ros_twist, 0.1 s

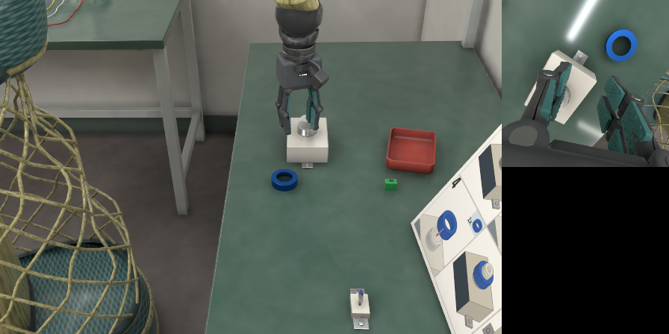R 634 -360 113, 0 -1 -100, -99 11 0, 46. Base. Camera 220 -1298 764, 25 76 -60, 94 -34 -4

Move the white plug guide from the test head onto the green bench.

twist: {linear: {x: 0.108, y: 0.111, z: -0.019}, angular: {x: 0.00, y: -0.03, z: -0.79}}
gripper: {position: 0.046}
cmd_vel: {linear: {x: -0.001, y: 0.000}, angular: {z: -0.01}}
